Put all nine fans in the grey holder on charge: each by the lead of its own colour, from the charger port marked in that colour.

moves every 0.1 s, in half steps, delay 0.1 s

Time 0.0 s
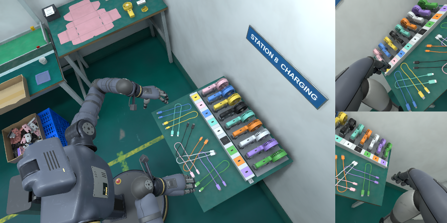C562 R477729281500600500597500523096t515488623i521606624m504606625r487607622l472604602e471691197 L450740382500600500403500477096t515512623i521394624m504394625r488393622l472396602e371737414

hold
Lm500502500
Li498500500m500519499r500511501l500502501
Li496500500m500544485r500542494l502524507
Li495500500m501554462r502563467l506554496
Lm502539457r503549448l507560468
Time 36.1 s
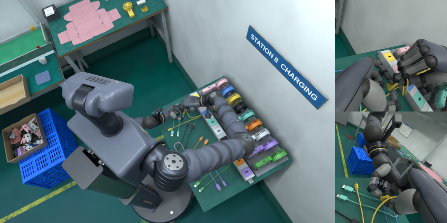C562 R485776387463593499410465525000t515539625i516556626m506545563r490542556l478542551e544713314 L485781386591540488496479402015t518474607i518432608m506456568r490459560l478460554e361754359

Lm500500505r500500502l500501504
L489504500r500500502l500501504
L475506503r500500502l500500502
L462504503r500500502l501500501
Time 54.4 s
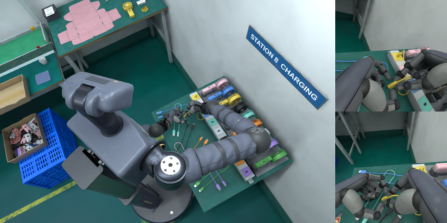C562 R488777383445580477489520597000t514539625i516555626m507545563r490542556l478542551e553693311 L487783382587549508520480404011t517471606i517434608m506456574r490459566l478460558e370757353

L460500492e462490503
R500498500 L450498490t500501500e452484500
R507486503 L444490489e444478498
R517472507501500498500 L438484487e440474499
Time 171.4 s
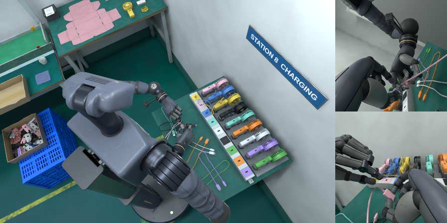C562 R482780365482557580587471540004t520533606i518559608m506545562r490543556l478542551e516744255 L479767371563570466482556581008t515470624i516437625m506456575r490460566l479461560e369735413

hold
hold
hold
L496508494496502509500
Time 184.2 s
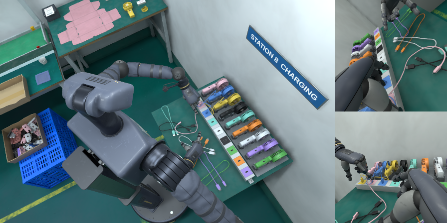C562 R493776346482557580587471540070t517490624i515605624m506544574r490541566l478539560e526727240 L495780398508600502448502585072t515513623i515395624m506456574r490460566l479461559e405720428

Rt499502500 Lt500497501i500501500
R500498500t500512501i500492501 L490506492498498504500t501486502i500509502
R500496500t500514501i500489502 L474516480496496509500t501484500i500512501
R500496500t500514501i500487501 L462524471495496513500t501488498i500515496
Rt500513500i500487500 L459528470494498515500t500492493i500512492
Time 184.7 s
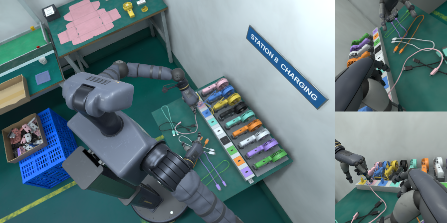C562 R493776346482557580587471540057t515499624i515598625m506544574r490541566l478539560e526727240 L492781396504600501447502585055t515500625i515404626m506456574r490460566l479461559e403720427

Rt500512500i500489500 L457534469494498515500t500489486i501513483
Rt500512500i500489500 L457544467492496514500t500490486i501511487
Rt500511500i500488500 L464552472493496512500t501489489i501509492
Rt500509500i500488500 L474554480496498509500t501489495i501509498
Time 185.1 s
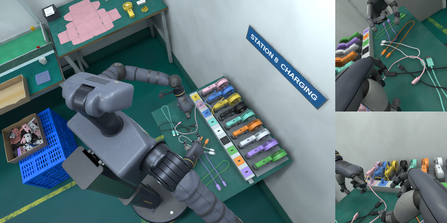C562 R493776346482557580587471540034t515514625i515582626m506544574r490541566l478539560e526727240 L483789389494600496445500583031t516486611i516423609m506456574r490460566l479461559e400723426

Rt500508500i500488500 L485538489t501490499i501506500
Rt500509500i500489500 L495516496t500495498i500503498m500500499r500499499l500500499
Rt500504500i500494500 Lt500502500i500503500m499500500r500499500l501500500
Rt500504500i500496500 Lt501496500i501504501l500500501
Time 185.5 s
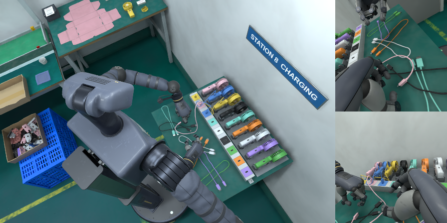C562 R493776346482557580587471540015t515526625i515567626m507544574r490541566l478539560e526727240 L479797386490599494444499583016t517474606i517431607m506457574r490460566l478461559e399727424

Rt500503499i500495499l501500499 Lt500498499i501507498m500500499r500500499l500500499
Rt500501500i500499500 Lt500498500i500502500m500500501r500501500l500500501
Rt500501500 Li500501500l501500500
Li499499502m500500501r500500501
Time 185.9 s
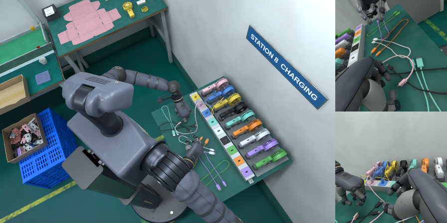C562 R493776346482557580587471540009t515529624i516562625m507544574r490541566l479539559e526727240 L479797386490599494444499583012t517473606i518436607m506457574r490460566l479461559e399727424

Lt500497499i500504499
Lt501489496i502511495m500500497r500500498l500500498
Lt501498500i500499500m500499500r499500500l500500501
Lm500500501r500500501l500500501
Lt500504502m500500502
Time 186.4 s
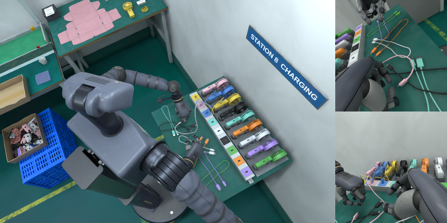C562 R493776346482557580587471540009t516530625i516563626m507544574r490541566l479539559e526727240 L479797386490599494444499583002t518466604i519442605m506457572r490460565l479461559e399727424

hold
hold
L495516496495490507500
L491530490490482513500
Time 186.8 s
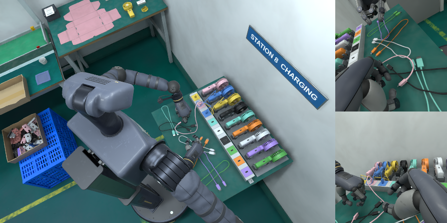C562 R493776346482557580587471540009t516530625i516563626m507544574r490541566l479539559e526727240 L479797386490599494444499583009t518470606i518435608m506457574r490460566l479461560e399727424

L490534487490484513500
L491532490492490510500
L492530492
L497522497500498500500
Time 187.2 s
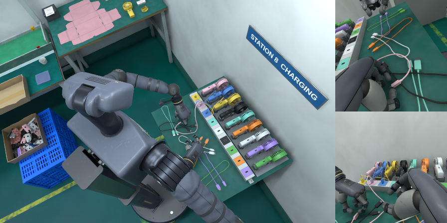C562 R493776346482557580587471540009t516530625i516563626m507544574r490541566l479539559e526727240 L477804383482597485435500576009t518470606i518435608m506457574r490460566l479461560e399730421

L499512497
hold
hold
hold
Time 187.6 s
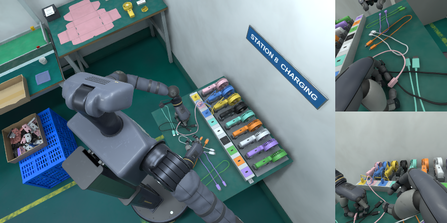C562 R492776346482557580587471540009t516530625i516563626m507544574r490541566l479539559e526727240 L476807383482597485435500576009t518470606i518435608m506457574r490460566l479461560e399731420

hold
hold
Lt500495500i501505500
hold
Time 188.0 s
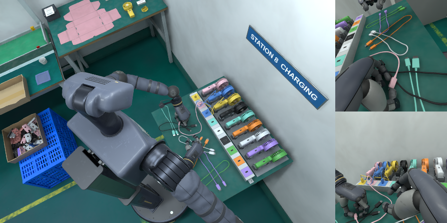C562 R493776346482557580587471540009t516530625i516563626m507544574r490541566l479539559e526727240 L476807383482597485435500576009t518470606i518435608m506457574r490460566l479461560e399731420

Li500505500
Li500505500
Li500505500
Lt500498500i501505500
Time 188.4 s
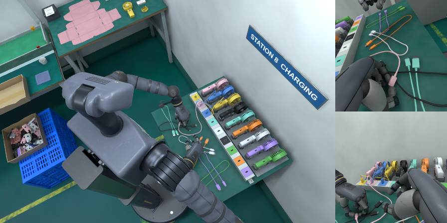C562 R493776346482557580587471540009t516530625i516563626m507544574r490541566l479539559e526727240 L476807383482597485435500576002t518466606i518441608m506457574r490460566l479461560e399731420

Lt500501500i500501500
Lt500498498i501503498m500500499r500500499l500500499
Lt500495497i501506497m500500497r500500497l500500497
Lt500494497i501506497
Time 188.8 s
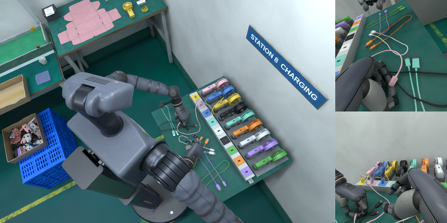C562 R493776346482557580587471540009t516530625i516563626m507544574r490541566l479539559e526727240 L476807383482597485435500576000t518465606i519444608m506457574r490460566l479461560e399731420

Lt500497499i500503499m500500497r500500497l501500497
Lt500498500i500502500m500500497r500500497
Lm500500497r500500497l500499498
Lm500500497l500499498
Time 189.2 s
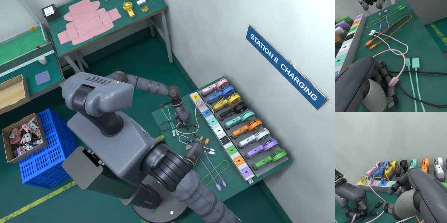C562 R493776346482557580587471540009t516530625i516563626m507544574r490541566l479539559e526727240 L476807383482597485435500576000t517464605i519446607m506457570r490460562l479461556e399732420

Lt501497499m500499498r499499498
R499496508498496495500 L499494502t501495498i501505498
R494492524494490482500 L501480503t501493497i501506497m500499498r500499498l500499498
R492488534494486474500 L503468503497496501500m500500497r500499498
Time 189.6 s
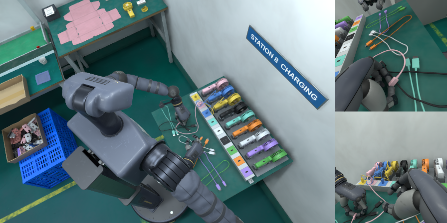C562 R492775346482558579586470541009t516530625i516563626m507544574r490541566l479539559e526727241 L476807383482597485435500576000t517464606i519446608m506456567r490459560l479460554e399731420

R490488535493484469500 L505462504491490501500t501493497i501506496m500500497r500499498l500499498
R491488531492482468500 L506462507485486500500r500499498
R493488527491482470500 L506468507480482500500m500499499
R492488525493484471500 L508476508478478502500
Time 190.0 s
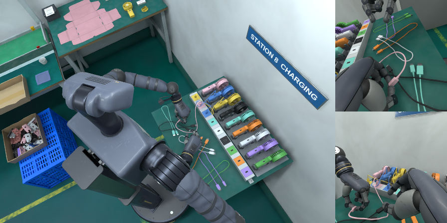C562 R491773353487566574572455553009t516530625i516563626m507544574r490541566l479539559e527730245 L477799384483596478430504571000t517464606i519446607m506456564r490458557l478458552e397729422

R492488525493484471500e511504524 L508480508478478502500
R492488525491484470500e515502526 L507482505480478502500i501506497r499499499l500500499
R493488523492482468500 L507484505480478500500
R493488523493482469500 L506488507478478500500
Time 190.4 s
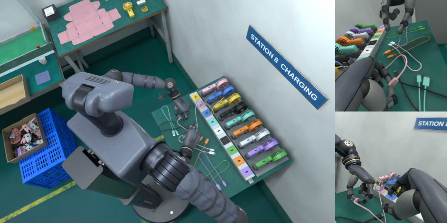C562 R489771359494573568553444564009t516530625i516563626m507544574r490541566l479539559e530731250 L479794384487591461419514557000t517464606i519446607m506455563r490458556l478458551e393730421

R493488523493484471500 L506488507478480500500
R493490523491484470500 L506488507480480500500
R493490523491484470500 L506488507480478502500
R494490524493484471500 L505490504480478502500
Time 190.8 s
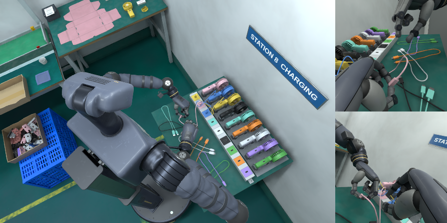C562 R488769363503577564530439573009t516530625i516563626m507544574r490541566l479539559e532731255 L481791385495584445411521541000t517464606i519446607m506455563r489457556l478458551e389732420

R494490524493482471500 L507490505480478500500
R493492521491482470500 L505492504478478500500
R493492523491484470500e517498537 L505492504478478500500
R494492526493484469500e517498542 L505492504480478500500
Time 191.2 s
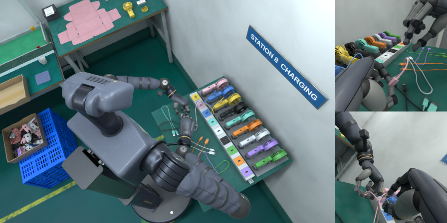C562 R487767368513579560506439579009t516530625i516563626m507544574r490541566l479539559e534732261 L482788386505574432406526522000t517464606i519446607m506455563r489457556l478458551e385734417

R495494526493484469500 L505492504480480502500
R497498527491484470500 L506490502478480502500
R498500530491484470500 L504490502478478500500
R499508532494486478500 L502490501480478500500
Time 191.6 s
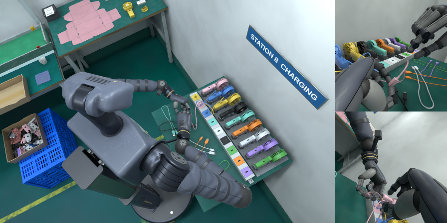C562 R487766374524578557483445582009t516530625i516563626m507544574r490541566l479539559e537731270 L484786386516562423404527502000t517464606i519446607m506455563r489457556l478458551e381737414

R503518534 L501490498482480501500
R504518526 L501490498487486501500
R504508510500500500500 L499496497494494500500
L501498498498498499500
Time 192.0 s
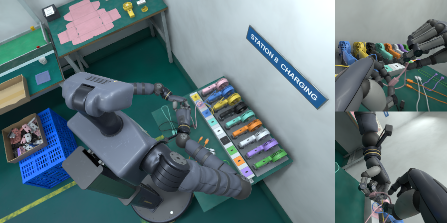C562 R487769381529577557473450582009t516530625i516563626m507544574r490541566l479539559e538732277 L485783386527552419404525485000t517464606i519446607m506455563r489457556l478458551e376739411

L501500498
hold
hold
R496500500498492488500 L502500501508512501500
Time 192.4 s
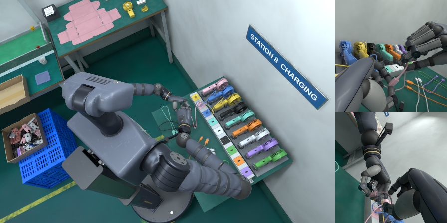C562 R487769381529577557472450582009t516530625i516563626m507544574r490541566l479539559e538732277 L485783386528551419405525484000t517464606i519446607m506455563r489457556l478458551e376739410

R491500501497482477500 L504500500515526500500
R490498502496478472500e518482525 L504500500519530501500t502492496
R491500501495478470500e517480527 L504500502519528501500m500500499
R491500501495480470500e516480524 L502498501519528501500i501506498
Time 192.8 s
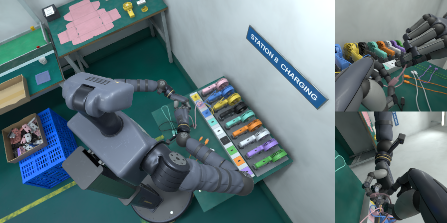C562 R486768381534573559454458578009t516530625i516563626m507544574r490541566l479539559e540730280 L485783386513560421403525503000t517464606i519446607m506455563r489457556l478458551e381737414

R491498501496480472500 L502500501519530501500
R492500499496480472500 L502500501519530501500
R494500500496478472500 L504500500519530501500
R493500501495478472500 L503500499519528501500
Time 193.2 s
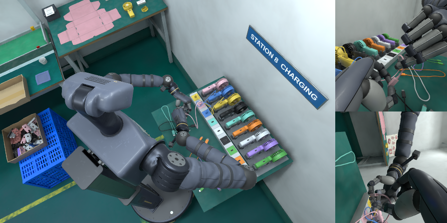C562 R484768381540566563435472571009t516530625i516563626m507544574r490541566l479539559e543726285 L485784386496571430407522528000t517463606i519446608m506455562r489457556l478458551e390733419

R491498501495478472500 L503498499519528501500
R489498500496480472500 L503498499519530501500
R489500500496482474500 L504500500517528501500
R494500500498488484500 L502500501511516500500
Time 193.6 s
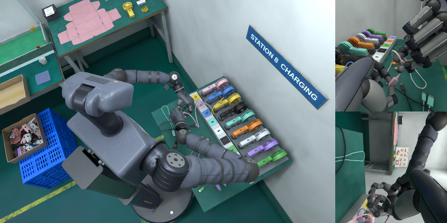C562 R482768382543559568420490560008t516530625i516563626m507544574r490541566l479539559e546721291 L485784387481580443415516551000t517463606i519446608m506455562r489457556l478458551e399729422

hold
Rt499501500
hold
hold
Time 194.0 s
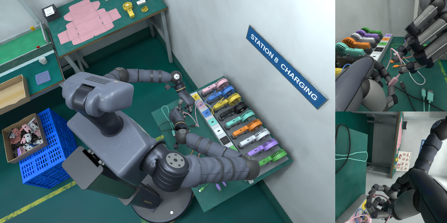C562 R482767382543558569418494557008t515530625i516563626m507544574r490541566l479539559e546720293 L485784387478582446418514555000t517463606i519446608m506455562r489457556l478458551e402728422

hold
R498506504 L501480498502498490500
R496514505e497504512 L501462498503498482500
R497516507e497502512 L500470500504498486500
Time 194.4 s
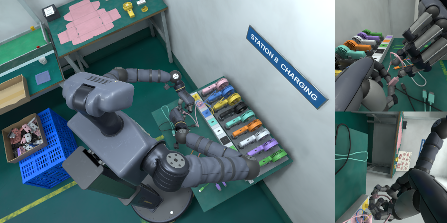C562 R482768382543558569418494557008t515531625i516563626m507544574r490541566l479539559e546720293 L485781387483583447418518554000t517463606i519446608m506455562r489457556l478458551e400727423

R504516512e497504507
R506514511e497504503
R507510509e498502504
Re499500502
